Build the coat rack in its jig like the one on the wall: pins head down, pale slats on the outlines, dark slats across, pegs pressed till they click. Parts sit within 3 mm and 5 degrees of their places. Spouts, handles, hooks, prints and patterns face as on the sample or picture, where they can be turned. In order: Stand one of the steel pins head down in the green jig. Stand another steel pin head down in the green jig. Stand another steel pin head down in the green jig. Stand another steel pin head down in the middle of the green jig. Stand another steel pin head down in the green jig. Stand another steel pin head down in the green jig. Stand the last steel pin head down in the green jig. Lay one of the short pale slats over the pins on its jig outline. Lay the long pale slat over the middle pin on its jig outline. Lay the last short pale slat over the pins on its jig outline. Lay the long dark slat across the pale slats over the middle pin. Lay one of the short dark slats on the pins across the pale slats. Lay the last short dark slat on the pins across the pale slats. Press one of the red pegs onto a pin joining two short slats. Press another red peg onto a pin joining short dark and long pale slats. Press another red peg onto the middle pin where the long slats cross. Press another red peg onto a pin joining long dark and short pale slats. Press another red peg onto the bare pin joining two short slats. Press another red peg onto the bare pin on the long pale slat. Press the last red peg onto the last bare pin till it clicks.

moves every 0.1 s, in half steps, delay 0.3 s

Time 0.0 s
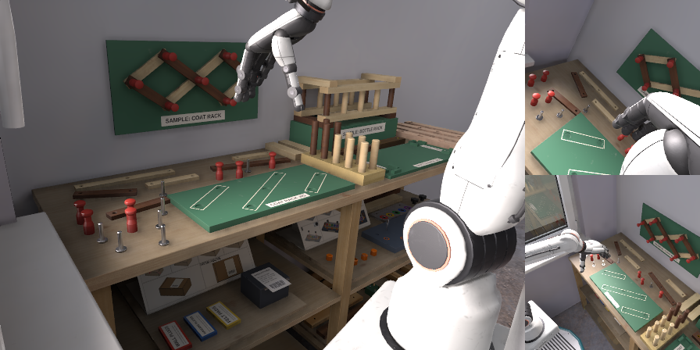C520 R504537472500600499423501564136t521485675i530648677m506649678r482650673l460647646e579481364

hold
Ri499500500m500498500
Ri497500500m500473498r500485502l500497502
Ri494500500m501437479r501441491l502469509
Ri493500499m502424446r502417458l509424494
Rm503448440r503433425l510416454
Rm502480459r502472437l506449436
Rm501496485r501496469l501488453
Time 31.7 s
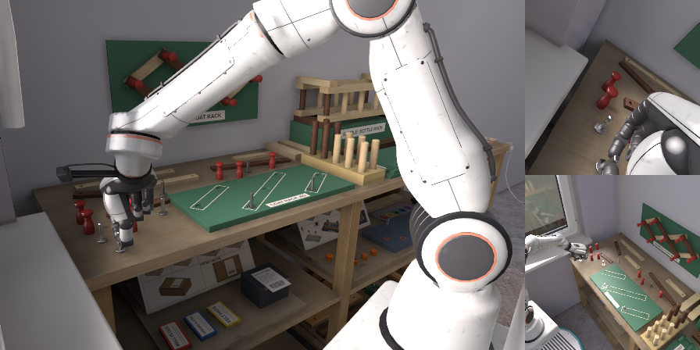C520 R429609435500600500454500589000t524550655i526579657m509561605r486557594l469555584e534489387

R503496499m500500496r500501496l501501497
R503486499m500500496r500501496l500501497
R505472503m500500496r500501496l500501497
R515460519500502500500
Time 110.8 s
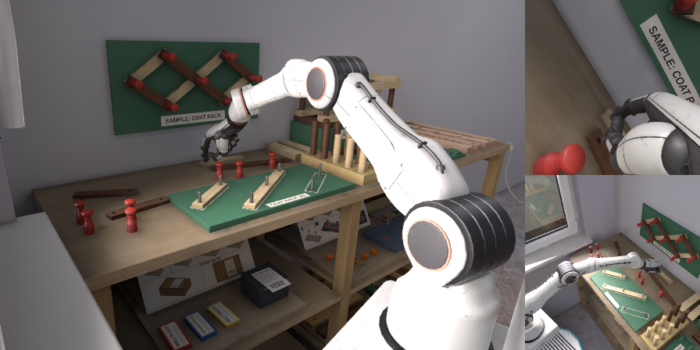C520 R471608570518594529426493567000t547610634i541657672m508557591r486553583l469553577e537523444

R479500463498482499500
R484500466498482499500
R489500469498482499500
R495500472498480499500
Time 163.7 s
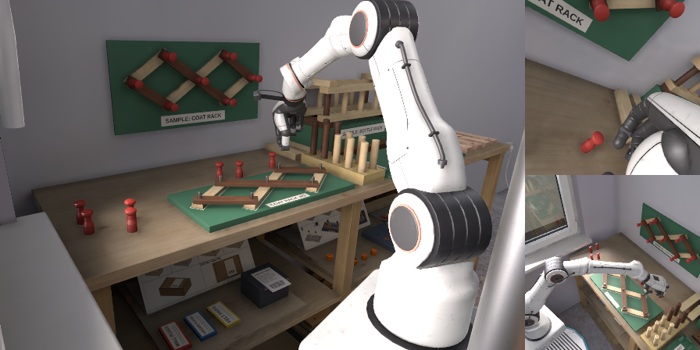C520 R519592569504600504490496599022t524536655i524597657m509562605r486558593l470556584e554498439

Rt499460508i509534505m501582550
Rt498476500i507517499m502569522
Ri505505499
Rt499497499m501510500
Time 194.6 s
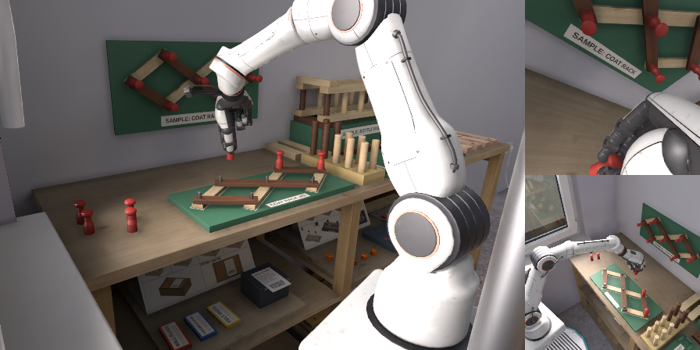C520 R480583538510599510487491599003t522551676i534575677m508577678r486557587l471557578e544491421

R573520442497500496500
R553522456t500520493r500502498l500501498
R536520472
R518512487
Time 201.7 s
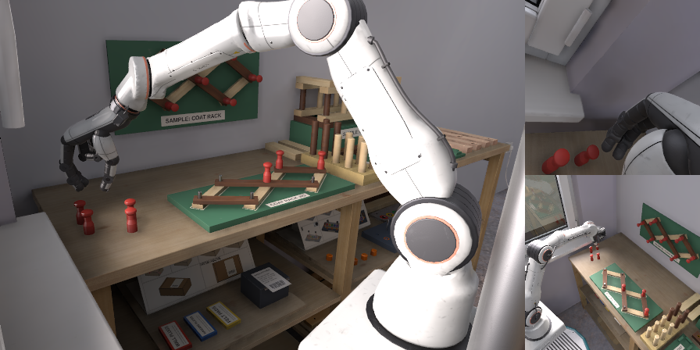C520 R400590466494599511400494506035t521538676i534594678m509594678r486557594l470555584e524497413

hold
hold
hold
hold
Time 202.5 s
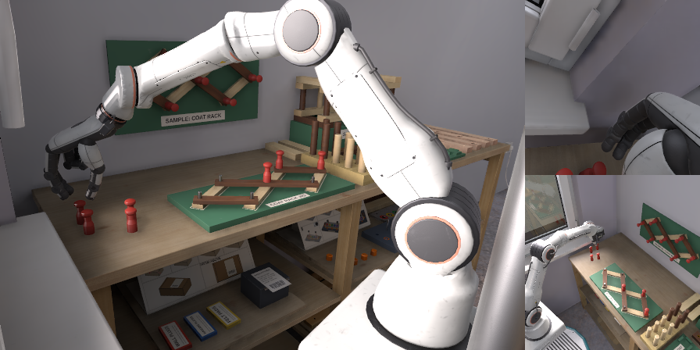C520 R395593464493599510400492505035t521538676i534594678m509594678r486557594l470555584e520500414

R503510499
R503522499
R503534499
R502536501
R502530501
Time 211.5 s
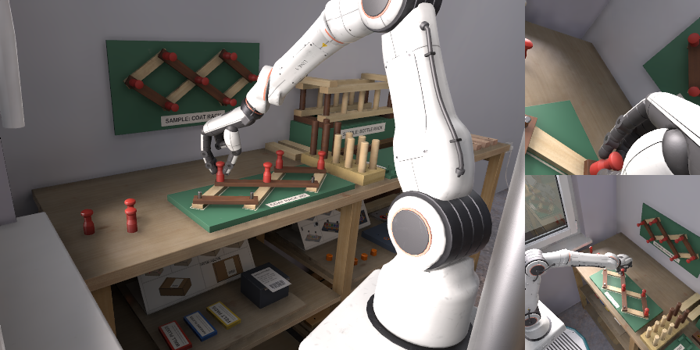C520 R473594517497599516408491538016t522546676i534583677m508584678r485560581l468559574e553487417

R475440475t500502500r500500503l501498504
R454456455499502502500r500500503l500500502
R436482438497504501500r500500503l500500502
R427496428498506499500r500500503
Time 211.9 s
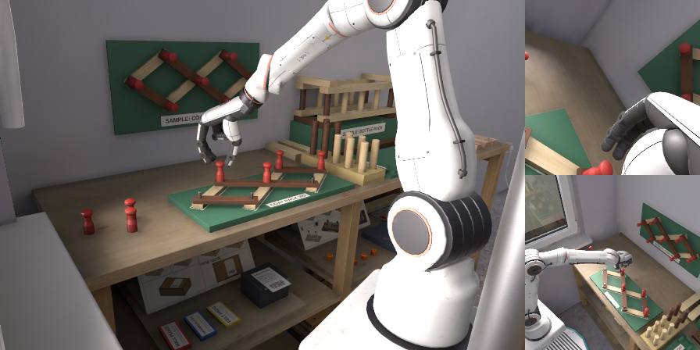C520 R471585515497599516408491538035t522538677i534594678m509594678r486557588l470556582e554486415

R426498428500506500500r500500503
R426498428499506502500
R425498429499506502500
R425498429499506502500
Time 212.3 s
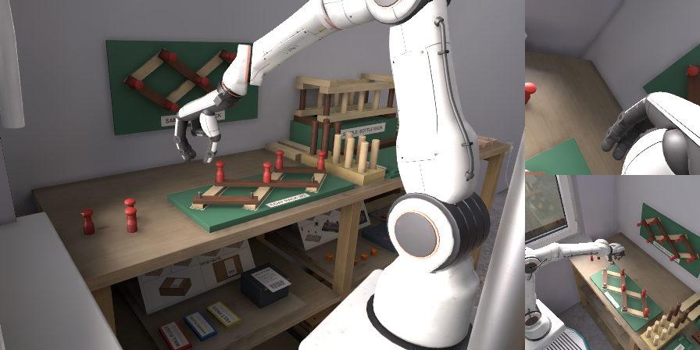C520 R457581502498599515409492542034t522539677i534594678m509594678r486557592l469556584e553484409

R427498428499506502500
R427498428498506504500
R425498429496506503500
R426502430497506501500
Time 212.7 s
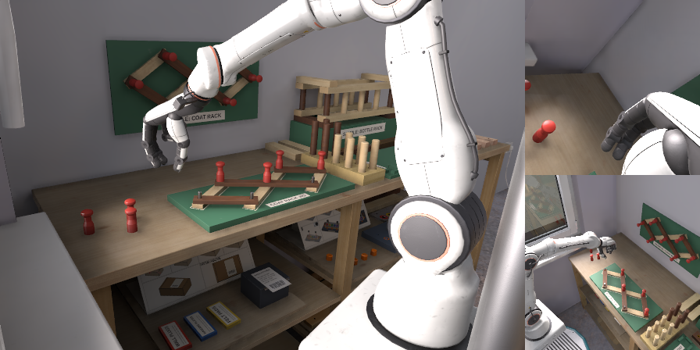C520 R441581487499599515412492546034t522539677i534594678m509594678r486557594l469556584e550484405

R428506431499506502500
R431516430499506502500
R430526432
R436536438499504502500
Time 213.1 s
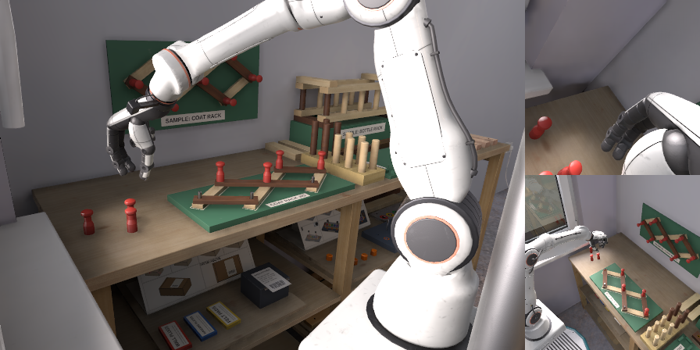C520 R424582471499599514414492550034t522539677i534594678m509594678r486557594l469556584e543486403

R444540444
R459532457
R472522471
R489510487
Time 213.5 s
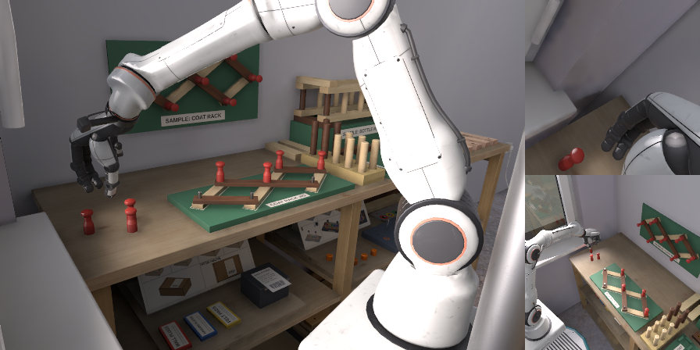C520 R410588457500599513416493554034t522539677i534594678m509594678r486557594l469556584e533489402

hold
R504498502499500502500
R504498502
hold
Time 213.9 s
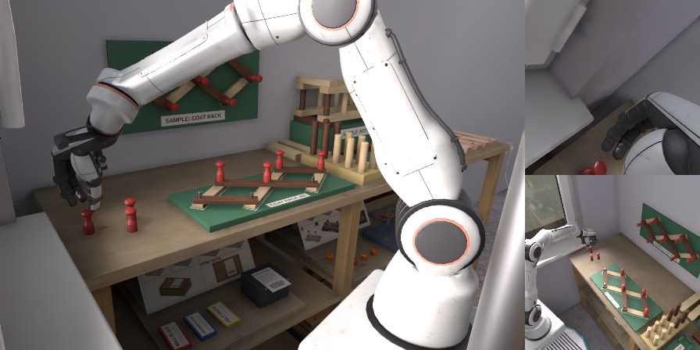C520 R404593451499599514416492554034t522539677i534594678m509594678r486557594l469556584e527492401

hold
R502508501
R502522501
R504534500
R503536499
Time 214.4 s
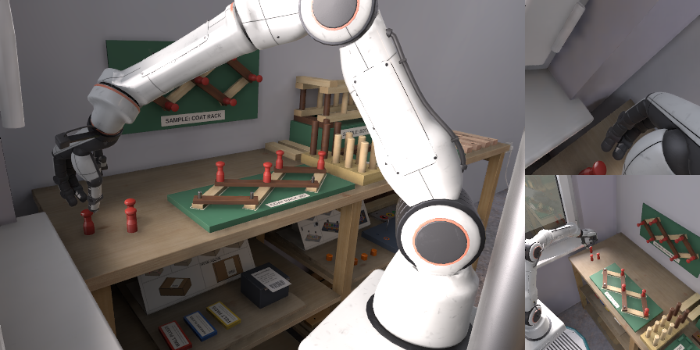C520 R404593452499599513416492554034t521539677i534594678m509594678r486557594l469556584e527492401

R503530499
R502522501
hold
R503502499
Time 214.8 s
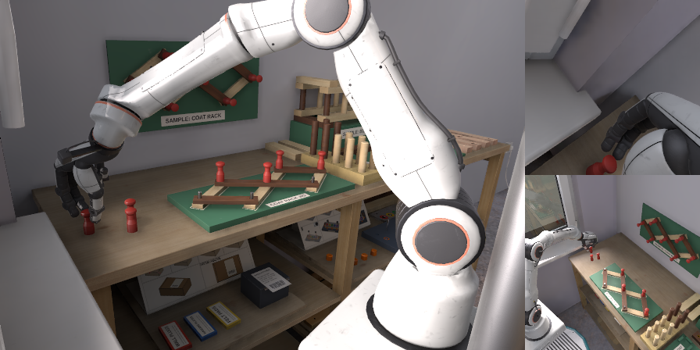C520 R404601452499599513416492554034t522539677i534594678m509594678r486557594l469556584e525494402

hold
hold
R502498501t500503500i500496500m500497500
R502500501t500505500i500494500m500495500
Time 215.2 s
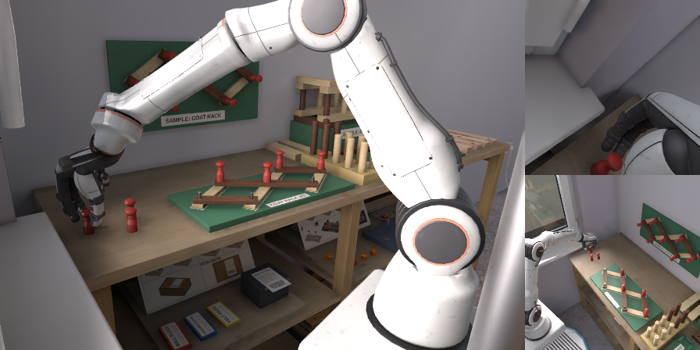C520 R404603452499599513416492554034t522539677i534594678m509594678r486557594l469556584e524494402

Ri500494500m500495500
Rt500504500i500494500m500495500
Rt500504500i500494500m500495500
Rt500504500i500494500m500495500
Rt500504500i500494500m500495500
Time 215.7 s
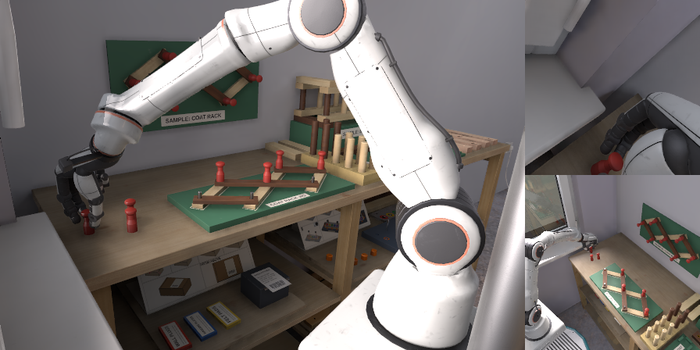C520 R404603452499599513416492554025t522543677i534589678m509589678r486557594l469556584e524494402

Rt499504500i500494500m500495500
Rt499504500i499494500m500495500
Rt500505500i499494500m500495500
Rt500503499i499497499m500498499
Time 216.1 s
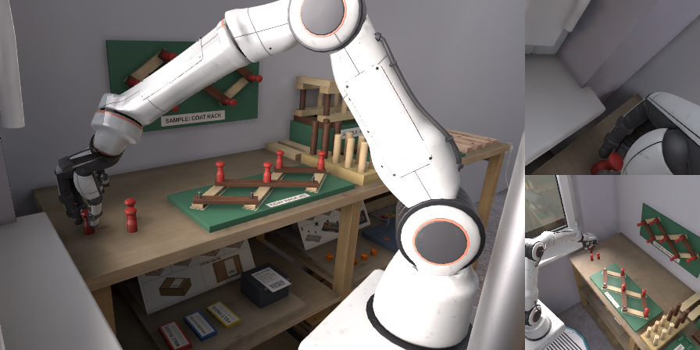C520 R404603452499599513416492554013t522548677i534581678m509583678r486557594l469556584e524494402

Rt501511496i499495497m500496497r500500497l501500498
R504496502t502516494i498494496m500493495r500500496l501501496
R502486501r500500496
R504470500i499494498m499491496r500500496l501501496
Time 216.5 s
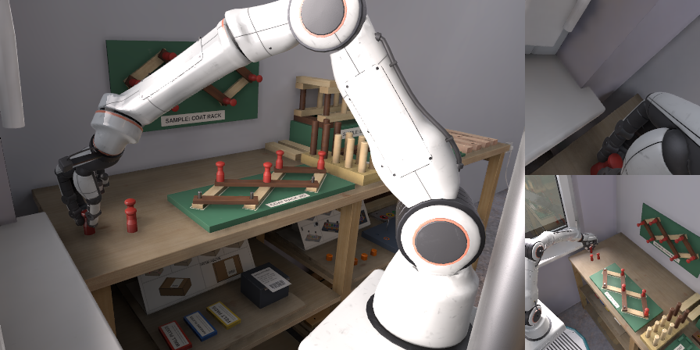C520 R404603452499599513416492554007t521550677i534576679m509579679r486557594l469556584e524494402

R517454507499502502500r500500496l501501497
R532444517500504500500r500501496l500501497
R544432524500508500500t501513496r500501496l500501497
R555428528501512498500t501514496i498494498m500490496r500501496l500501497
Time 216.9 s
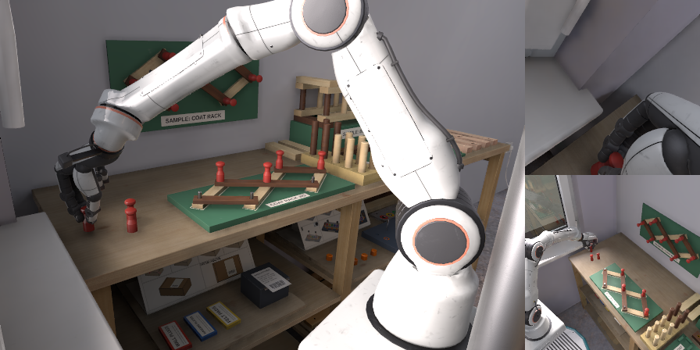C520 R404601452499599513416492554004t522552676i533575677m509580678r486557589l470557580e525494402

R568438535501514498500t501517495i498493498r500501496l500501497
R577456542501516498500t502519494m499488495l500501497
R586474547501518498500t502520493i498492497m499487494r499502498
R589490546500518496500t502521493i498491497m499486494r499502498
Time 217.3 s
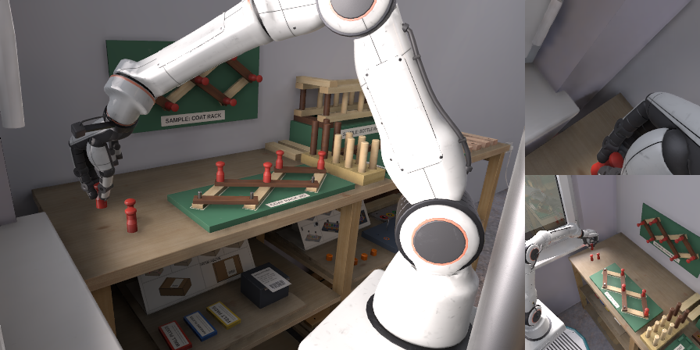C520 R413587457499599514419491558003t522552676i534574677m509580678r486558583l470558575e535488400

R590500549502516496500
R591500550502516496500
R591502550502518496500
R586506547502516496500t501519493i498494497m499487493r500501499
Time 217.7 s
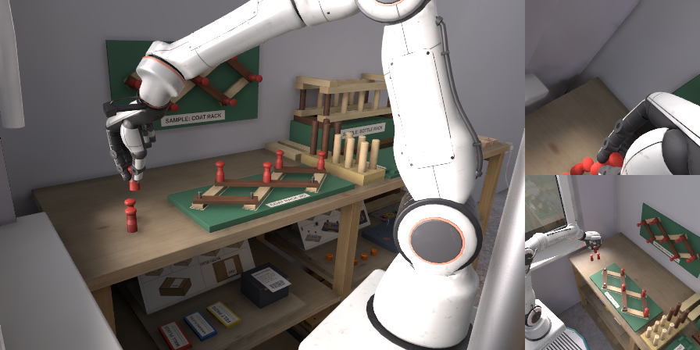C520 R430581466501599514427492568003t522553676i534573678m509580678r486560580l469559573e546484398

R583516545501514498500t502521493i497493497m499486493
R578522540501510498500t501518494i498495498m500488494
R557522529501506498500t502520493i498493497m500487493
R535516519m500486493
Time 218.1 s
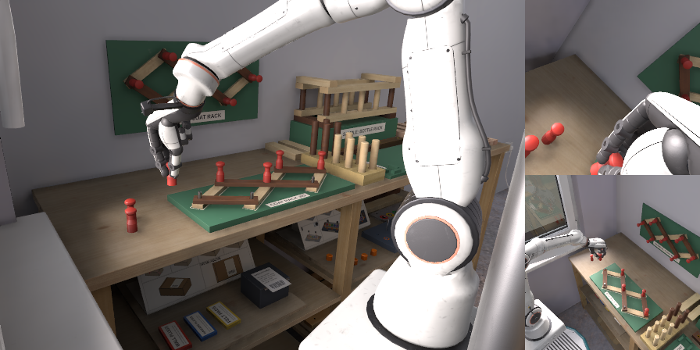C520 R449582477504599514436492576002t522553676i534573677m508580679r486561580l469559572e555482396

R516510509m499486493
R506504501t501514496i499496499m499489495
R503498499501500498500
hold
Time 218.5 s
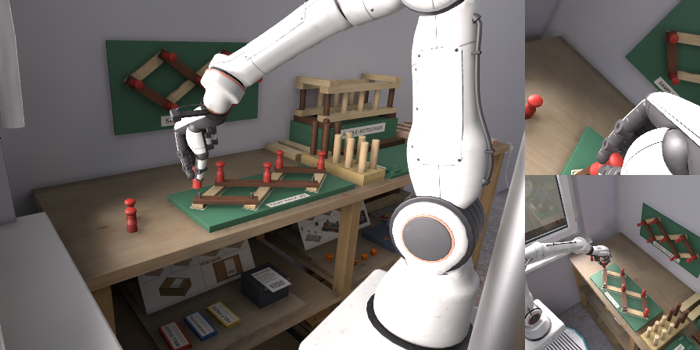C520 R462586484505599514440492579002t522553676i534573677m509580679r486561579l469559572e559481395

R500498500t501514495m500489494
hold
hold
hold
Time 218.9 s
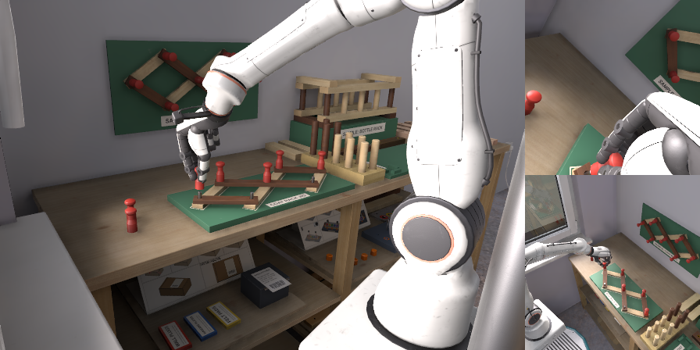C520 R463586484506599515439492579002t522553676i534573678m508580679r486561579l469559572e559481395

R502500501
hold
hold
R501498498
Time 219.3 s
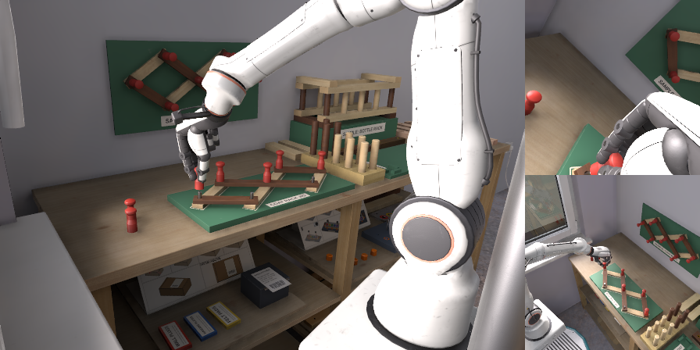C520 R462587484506599515439492579002t522553676i534573678m509580678r486561579l469559572e558481395

hold
R503500499
R502506501
R501510503
R502512501
R503512499
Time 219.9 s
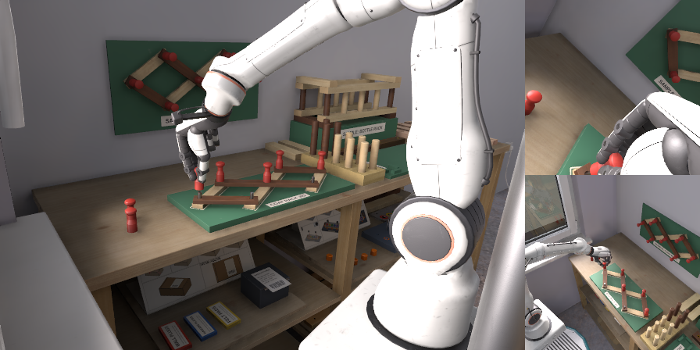C520 R462587484506599515439492579002t522553676i534573678m509580678r486561579l469559572e558481396

R503516499
R502514501
Rt501516495i498497499m499487494
Rt501518494i498496498m499487493
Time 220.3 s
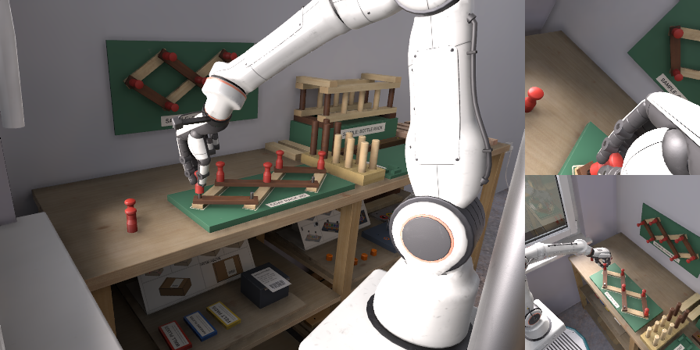C520 R462590484506599515439492579002t522553676i534573678m509580678r486561579l469559572e557481396

Rt502520493i498495498m499486493
Rt502521493m499485493
R503512499
R503524499m499485492
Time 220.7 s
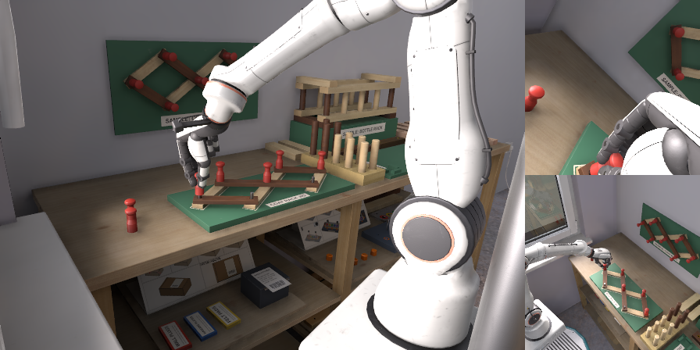C520 R462591484506599515439491579002t521553676i533573678m509580678r486561579l469559572e557482397

R503534499
R503534499
R505538498i498491497m500488495
R504530500
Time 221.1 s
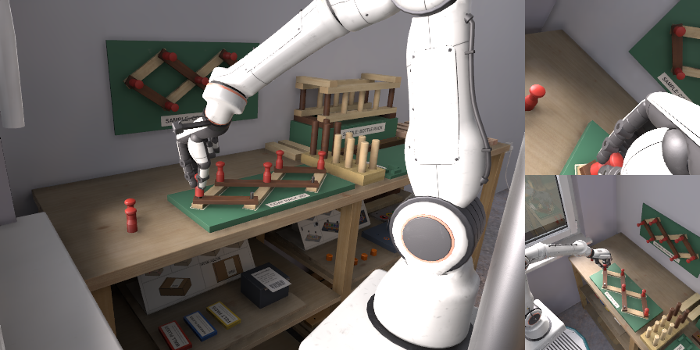C520 R462592484505599515439491579002t521553676i534573678m509580678r486561579l469559572e556482397

R504522500
R503504499
R503498499
R502502501
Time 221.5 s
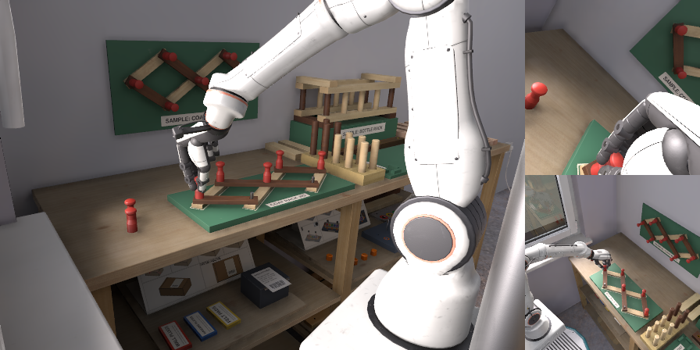C520 R462594484505599516440490579002t521553676i534572677m509580678r486561579l469559572e555482398

R502504501500500500500
Rt502519494i497493497m499488495
Rt502521492i497492496m499487494
hold
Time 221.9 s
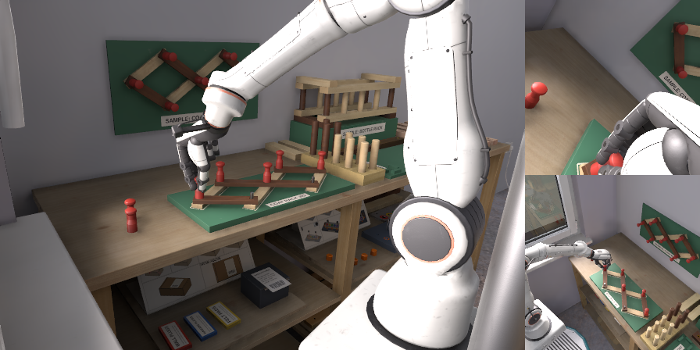C520 R462593484506599515440492579002t521553676i534572678m509580679r486561579l469559572e556482397

hold
Rt501511497i499496498m499494497
R503500499t500500501i500500501m500499500
Rt500499500i500501500m500501500
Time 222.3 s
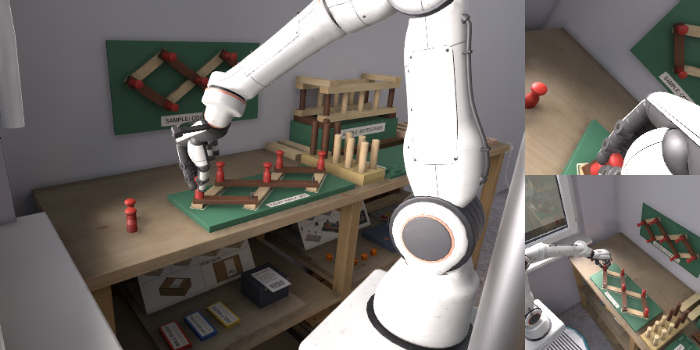C520 R462593484506599515439491579002t521553676i534572677m509580679r486561579l469559572e556482398

Rt500499500i500502500m500502500
Rt500498499i500502499m500502499
Rt500497500i500503500m500502500
Rt501491500i501515501m500508500r500498505l500498504
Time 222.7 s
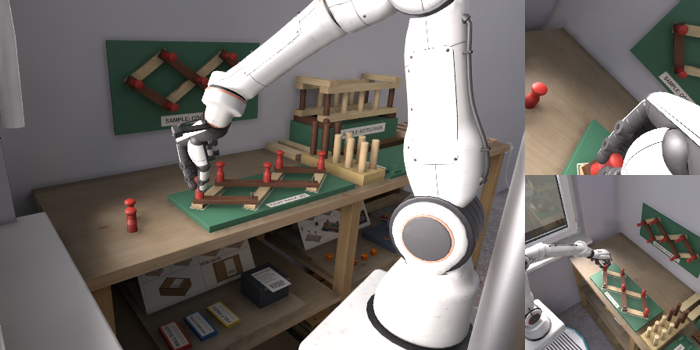C520 R462593484506599515439492579005t521551677i534573678m509582679r486561579l469559572e556482397

R502496501t501487500i502524501m500512499
R502482501t500491500i499520500m500509499r500496506l501497508
R498464499t500497500i498507500r500498507l501499505
R481454489500494500500i499498500r500499506l500500504
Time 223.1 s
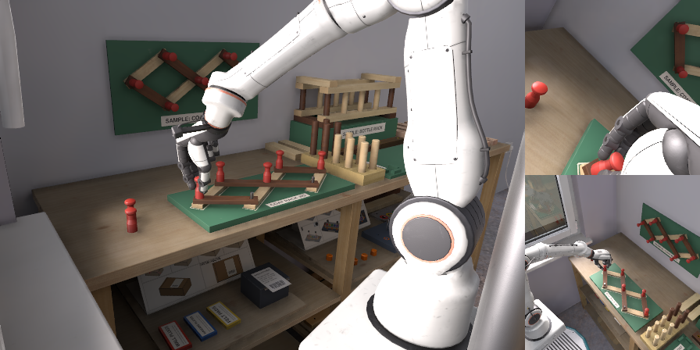C520 R462593484506599515440492579020t521545676i535583678m509588678r486559582l469558575e556482397

R459452482500488500500r500501505l500500502
R448466478500478500500r500500503l500500502
R442480477497470501500r500500503l501500502
R442494477496466503500l501500502
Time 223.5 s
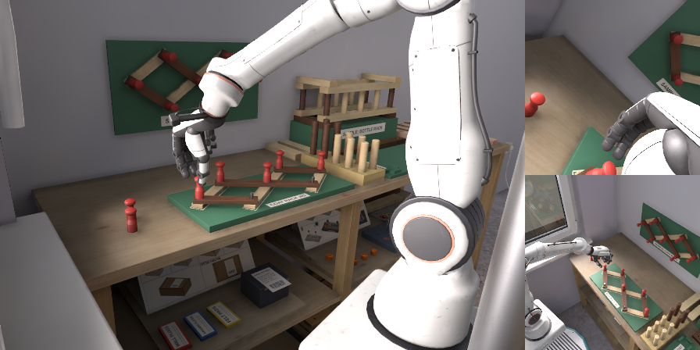C520 R459586483506599515437492577035t521539676i534595678m509595678r486557590l469557581e557481396

R441498475498466504500
R443500476498466504500l500499501
R443500476498466504500
R443506478498466504500
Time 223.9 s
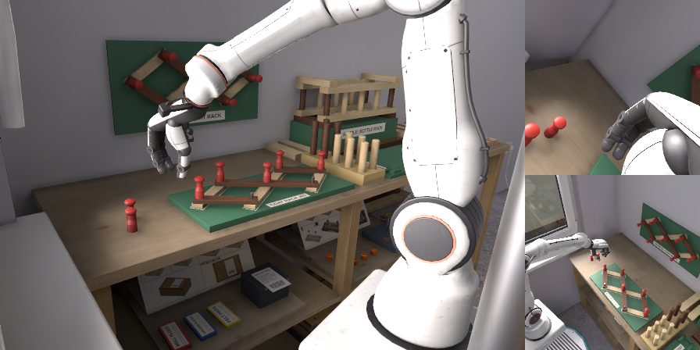C520 R446583478502599515422493562034t521539676i534594678m509595678r486557594l470556584e554482398

R446514477496466503500
R451528480496468503500l501500500
R457540483498470504500
R466540486498480504500
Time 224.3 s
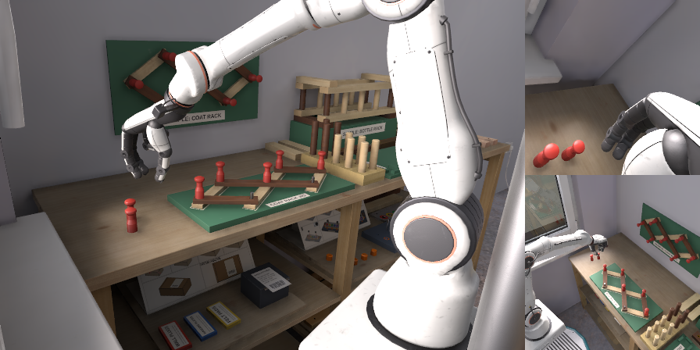C520 R433583473498599514408493540034t521539676i534594678m509595678r486557594l469555584e549484401

R476532489498490504500
R488516493
hold
hold
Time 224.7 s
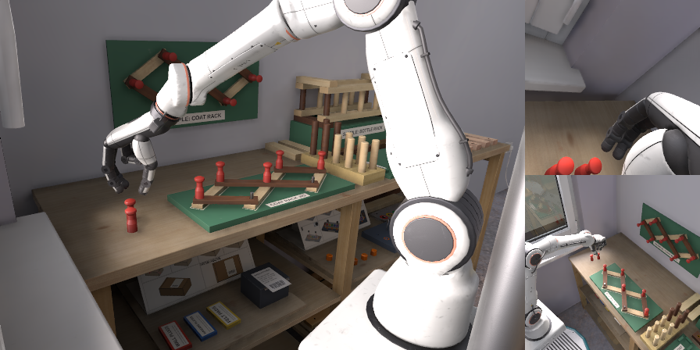C520 R424591469495599512403493522034t521539676i534594678m509595678r486557594l470555584e541487406

hold
R504512502
R504524502
R502534501497500501500
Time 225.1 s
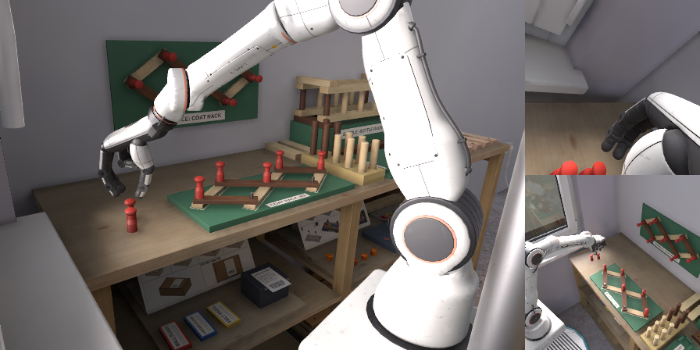C520 R423593468494599512403492522034t521539676i534594678m509595678r486557594l470555584e539488407

R503536499
R503532499500500500500
R503522499
R503512499
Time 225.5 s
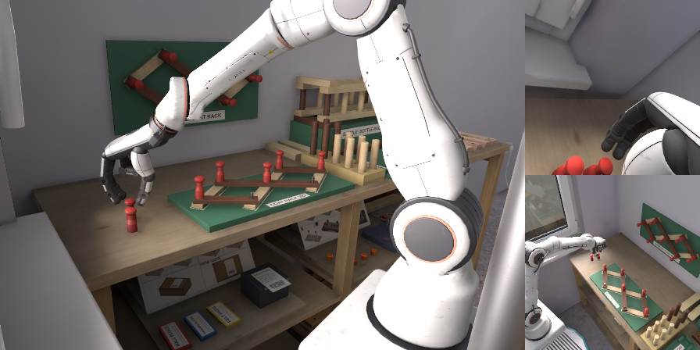C520 R423599469494599511403492522034t521539676i534594678m509595678r486557594l470555584e538489409

hold
hold
hold
hold
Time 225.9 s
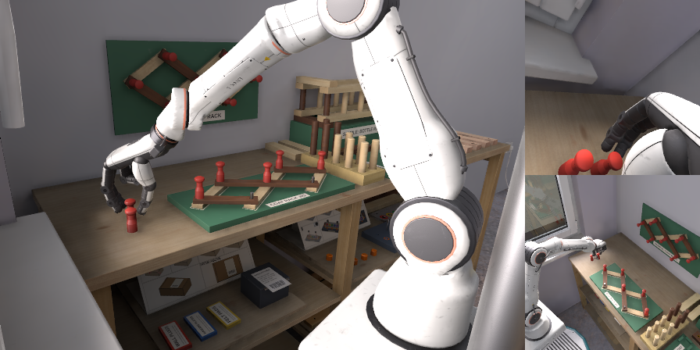C520 R423603469494599511403492522034t521539676i534594678m509595678r486557594l470555584e536490410

hold
Rt500504500i500496500m500496500
R500500500
Rt500504500i500496500m500495500
Rt500503500i500496500m500495500
Rt500503500i500496500m500495500
Rt500503500i500495500m500495500
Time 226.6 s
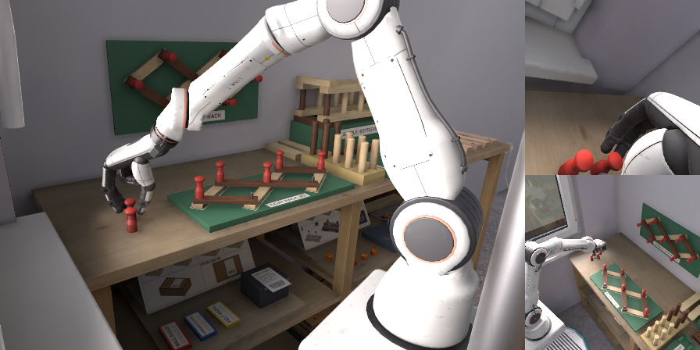C520 R423603469494599511403492522027t522543676i534590678m509591678r486557594l470555584e536490410

Rt500504500i500495500m500495500
Ri500495500m500495500
Rt499504500i500495500m500495500
Rt499504500i500495500m500495500
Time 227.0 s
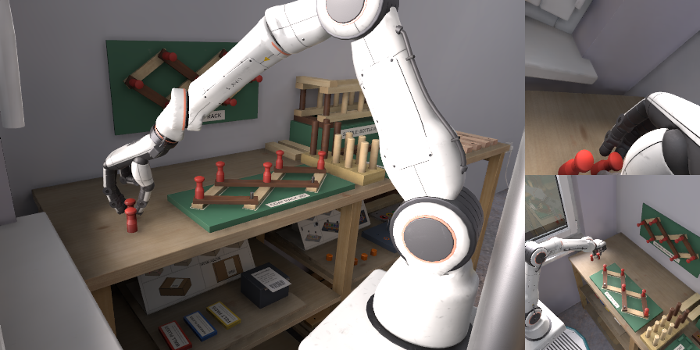C520 R423603469494599511403492522017t522546676i534585678m509585678r486557594l470555584e536490410

Rt500504500i500495500m500495500
Rt500499500i499495500m500500499
R503496499t500504499i499498500m500497499
R503486499t501513496i498496498m500494497r500500497l500500498
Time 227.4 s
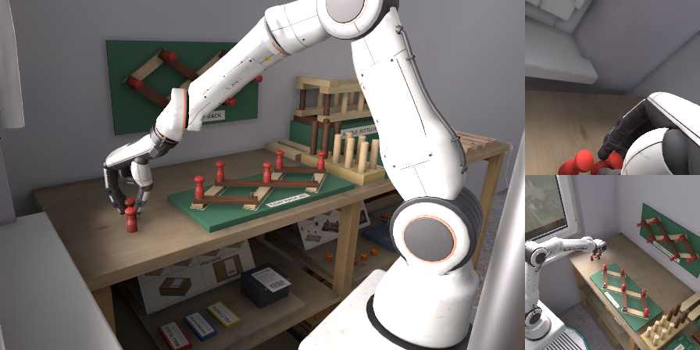C520 R423603469494599511403492522008t521550677i534579678m509579678r486557594l470555584e536490410

R504470500t502518494i498494497m499492496r500500496l501500496
R517452502t501517495m499492496r500500496
R533438507500502500500i499493497m499491496r500500496l501501496
R547424510500504500500t500516495i499492497m500490496r500500496l501501496
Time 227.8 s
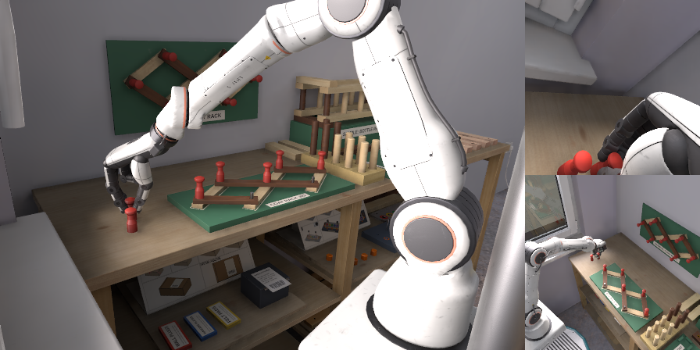C520 R423602469494599511403492522006t522551676i533577678m509579678r486557592l470556583e536490410

R555416512500504500500t501518494i498492497m500489495r500500496
R567420516501506498500t501520493i498491497m499488494r500501496l500501497
R575432516501508498500t501521493m499487494r499501496l500501497
R590456519501508498500r499501496l500501497
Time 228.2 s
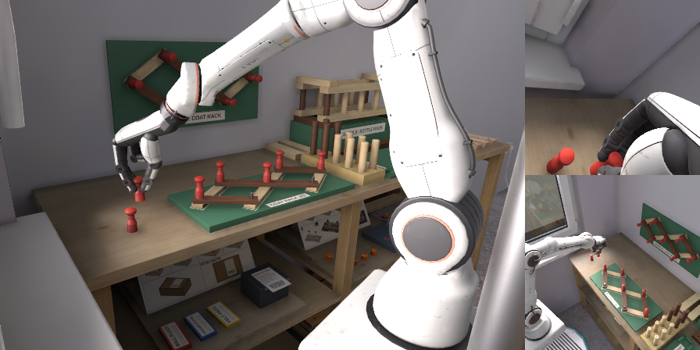C520 R431587470494599512403491524004t522553676i534576677m509579678r486557587l471557578e544486405

R598480521499506497500l500501497
R602494522499506497500t500520493r500502498l500501498
R604498523502508496500
R604502523502508496500
